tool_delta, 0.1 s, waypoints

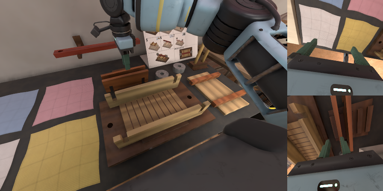R -77 247 389, 0 100 0, -38 0 93, 32. L -468 166 33, 0 100 0, 93 0 37, 110. Base. Head -22 50. Camera 409, 0 77 64, 100 0 0

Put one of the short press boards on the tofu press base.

R504521534499500500497 L500500499500500500500 B500500500 E501501
